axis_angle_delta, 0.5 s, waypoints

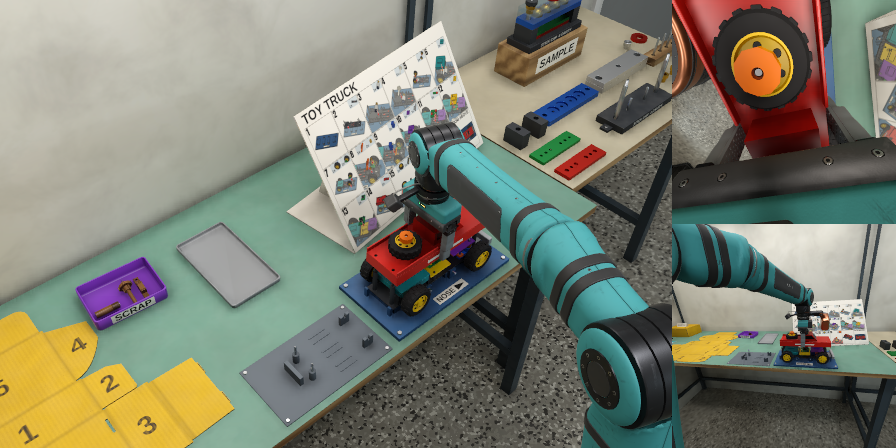R 693 -107 108, 0 0 -100, 98 20 0, 85. Camera -89 504 1098, 64 -33 -70, -47 -88 -1

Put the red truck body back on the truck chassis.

position: 0.0 0.0 -1.9; rotation: 0.62 -0.22 0.76 0.4; gripper: 7.0
